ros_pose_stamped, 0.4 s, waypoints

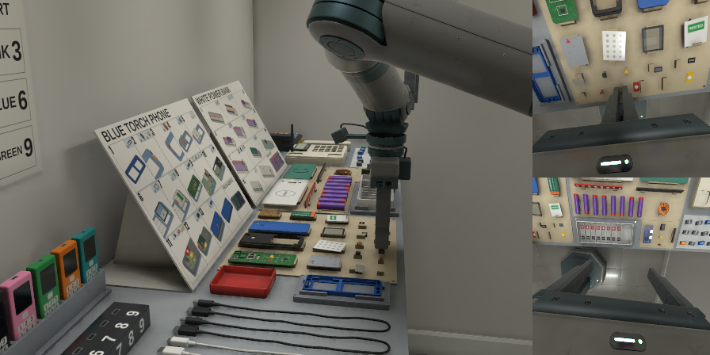R 451 -435 233, 0 0 -100, 0 -100 0, 128. L 463 -7 26, 0 0 -100, 10 -99 0, 8. Base. Camera 358 997 412, 30 -92 -26, -95 -31 -1
right_pose: {position: {x: 0.4512, y: -0.4350, z: 0.2333}, orientation: {x: -1.000, y: 0.000, z: 0.001, w: 0.001}}
right_gripper: {position: 0.1280}
left_pose: {position: {x: 0.4626, y: -0.0073, z: 0.0261}, orientation: {x: -0.999, y: -0.050, z: 0.000, w: 0.002}}
left_gripper: {position: 0.0075}
base: {forward: 0.0000, left: 0.0000, turn_left: 0.000}

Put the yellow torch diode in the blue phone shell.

right_pose: {position: {x: 0.4512, y: -0.4350, z: 0.2334}, orientation: {x: -1.000, y: 0.000, z: 0.001, w: 0.001}}
left_pose: {position: {x: 0.4814, y: 0.0267, z: 0.0516}, orientation: {x: -0.999, y: -0.050, z: 0.000, w: 0.002}}
left_gripper: {position: 0.0077}
base: {forward: 0.0000, left: -0.0001, turn_left: 0.000}
